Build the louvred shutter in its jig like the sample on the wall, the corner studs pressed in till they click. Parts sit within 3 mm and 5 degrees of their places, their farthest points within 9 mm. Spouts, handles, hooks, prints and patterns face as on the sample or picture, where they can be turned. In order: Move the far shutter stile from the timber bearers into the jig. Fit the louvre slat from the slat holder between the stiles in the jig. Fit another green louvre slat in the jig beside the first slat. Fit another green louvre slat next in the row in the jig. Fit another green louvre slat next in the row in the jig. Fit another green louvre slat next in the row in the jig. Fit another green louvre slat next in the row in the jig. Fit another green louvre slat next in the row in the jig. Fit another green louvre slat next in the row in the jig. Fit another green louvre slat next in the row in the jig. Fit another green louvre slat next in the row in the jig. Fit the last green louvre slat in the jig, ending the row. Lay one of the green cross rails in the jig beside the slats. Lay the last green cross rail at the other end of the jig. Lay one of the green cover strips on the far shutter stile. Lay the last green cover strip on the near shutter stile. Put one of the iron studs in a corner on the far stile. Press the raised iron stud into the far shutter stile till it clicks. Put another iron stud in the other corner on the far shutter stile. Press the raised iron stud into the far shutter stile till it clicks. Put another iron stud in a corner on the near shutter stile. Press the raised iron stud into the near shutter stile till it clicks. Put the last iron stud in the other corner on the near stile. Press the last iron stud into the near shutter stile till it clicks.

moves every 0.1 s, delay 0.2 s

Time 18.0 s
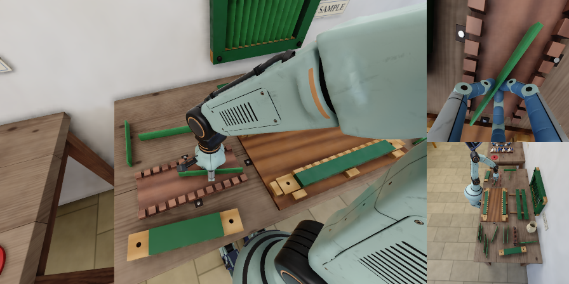C555 R498623310500600499493501600005t500487646i507506644m493506644e544505263 E480554

R501475500
R506466502499502501500
R515463506498506503500
R533474513495514508500
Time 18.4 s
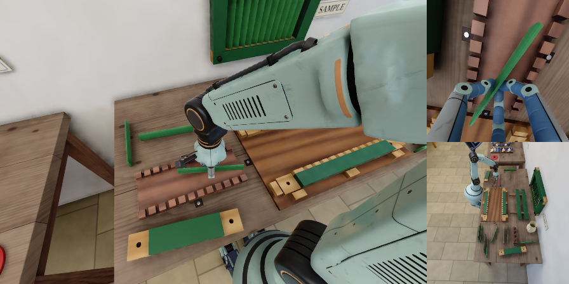C555 R498616310500600499493501600004t500487646i506506644m493506644e548504259 E480554

R549490519492521512500
R556497524490525513500
R557500526489525512500
R558502523487525511500
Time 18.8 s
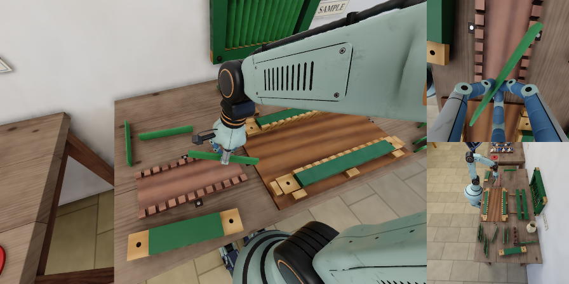C555 R511604315487599493513509599004t500487646i506506644m493506644e550503249 E480554

R559502519485524510500
R560502519484524510500
R560502520483523510500
R558503520481522509500
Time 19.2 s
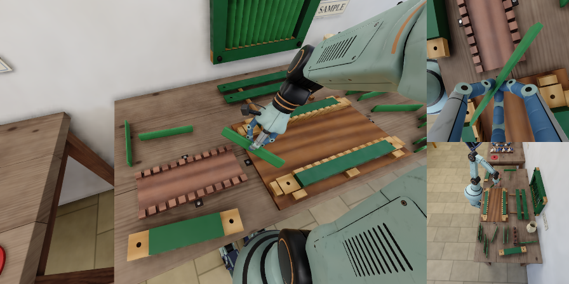C555 R535604324465592484544532584004t500487646i506506644m493506644e543504259 E480554

R557503521480521508500
R553503520481518507500
R546503517482515506500
R537507513484513505500
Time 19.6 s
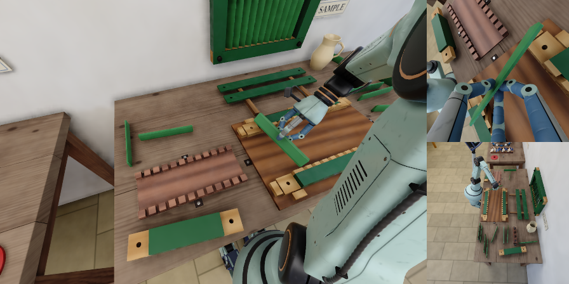C555 R560604333444579476561559554004t500487646i506506644m493506644e555511284 E480554

R527512509487510504500
R513516504492506502500
R501518500496503501500
R496514498
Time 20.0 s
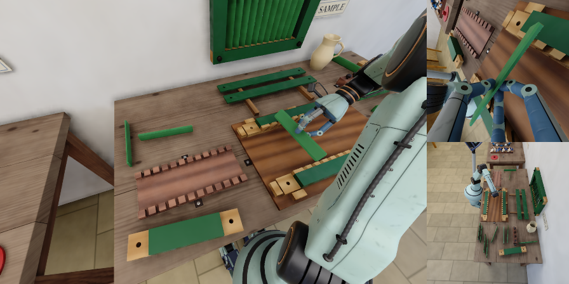C555 R576606339432568471563574525004t500487646i506506644m493506644e570521298 E480554

R497508499
R498504499
hold
hold
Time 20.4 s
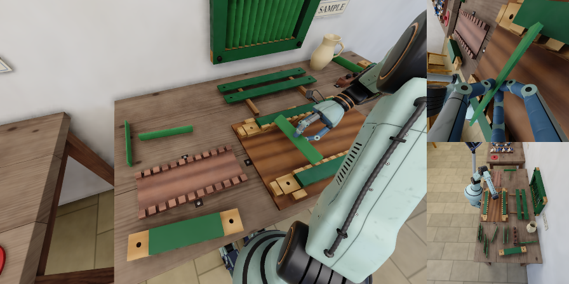C555 R576612338431566471562575521004t500487646i506506644m493506644e572523301 E480554

hold
hold
R499502499
R497504497500500501500
R496505497
